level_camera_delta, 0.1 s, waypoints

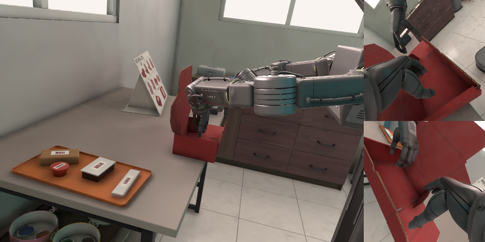R 183 358 1120, -15 99 -4, -96 -16 -22, 81, tips 13 -11 103, 18 88 105, 3 90 106, -10 90 102, -23 87 86. L 120 379 960, 0 100 -1, -28 -1 -96, 44, tips 12 -11 105, 18 -68 106, 3 -68 105, -10 -68 102, -24 -70 92. Base. Camera 1261, 4 34 94, 99 -12 0

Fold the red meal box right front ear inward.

R522494507490519505499t500500500i500501500m500500500r500500500l500501499 L508539513498504501501t500500500i500501500m500500500r500500500 B500501500
